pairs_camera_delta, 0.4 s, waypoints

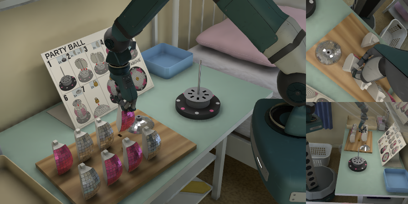R -112 -2 1222, -41 44 80, 57 81 -15, 0, tips 17 50 120, 17 71 108, 6 43 75. Base. Camera 833, -1 -84 -55

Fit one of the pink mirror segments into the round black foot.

position x=+48 y=-64 z=+30 rotation rx=+0.4 ry=+22.3 rz=+14.6 thumb thumb_x=+1 thumb_y=+8 thumb_z=-3 index index_x=+0 index_y=-3 index_z=+0 middle middle_x=+0 middle_y=-1 middle_z=-1 | base forward=+0 left=+0 turn_left=+0.0
